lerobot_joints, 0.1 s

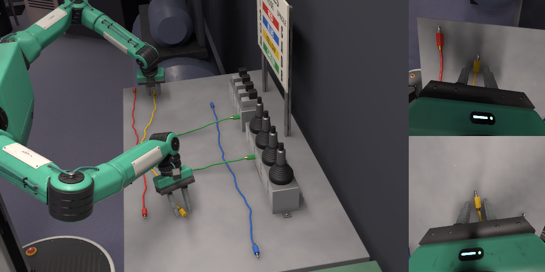R joints 87 49 -102 103 -112 88 -55, 601 -319 18, 13 -32 -94, -93 -38 0, 32. L joints 103 59 -124 105 75 -79 132, 556 438 18, 3 34 -94, 100 -10 -1, 32. Torso joints 605. Base. Camera 599 -1456 1035, 7 83 -56, 99 -13 -8
{"right_j1.pos": 86.6, "right_j2.pos": 48.6, "right_j3.pos": -101.9, "right_j4.pos": 102.8, "right_j5.pos": -112.2, "right_j6.pos": 87.7, "right_j7.pos": -54.6, "right_grip.pos": 29, "left_j1.pos": 103.5, "left_j2.pos": 59.2, "left_j3.pos": -124.5, "left_j4.pos": 104.8, "left_j5.pos": 75.3, "left_j6.pos": -79.1, "left_j7.pos": 132.4, "left_grip.pos": 29, "t1.pos": 605.2, "forward.pos": 0.0, "left.pos": 0.0, "turn_left.pos": 0.0}

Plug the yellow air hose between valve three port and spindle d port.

{"right_j1.pos": 86.4, "right_j2.pos": 48.4, "right_j3.pos": -102.1, "right_j4.pos": 102.7, "right_j5.pos": -112.4, "right_j6.pos": 87.4, "right_j7.pos": -54.3, "right_grip.pos": 29, "left_j1.pos": 103.1, "left_j2.pos": 58.9, "left_j3.pos": -124.6, "left_j4.pos": 104.4, "left_j5.pos": 75.3, "left_j6.pos": -79.0, "left_j7.pos": 132.8, "left_grip.pos": 29, "t1.pos": 604.9, "forward.pos": -0.1, "left.pos": 0.0, "turn_left.pos": 0.0}
